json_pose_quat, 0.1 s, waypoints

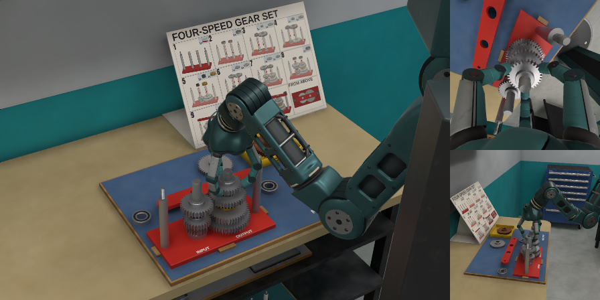R 322 335 137, 0 -1 -100, -87 -50 1, 52, tips 0 -35 152, 30 17 152, -30 17 152. Base. Camera -778 336 989, 82 0 -58, 2 -100 2
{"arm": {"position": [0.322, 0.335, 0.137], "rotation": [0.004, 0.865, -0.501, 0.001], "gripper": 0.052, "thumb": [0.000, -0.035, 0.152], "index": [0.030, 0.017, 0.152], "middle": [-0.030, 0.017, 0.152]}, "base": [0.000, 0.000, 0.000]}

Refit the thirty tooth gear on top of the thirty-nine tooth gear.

{"arm": {"position": [0.322, 0.335, 0.132], "rotation": [0.000, 0.867, -0.498, 0.002], "gripper": 0.056, "thumb": [0.000, -0.037, 0.152], "index": [0.031, 0.018, 0.152], "middle": [-0.031, 0.018, 0.152]}}
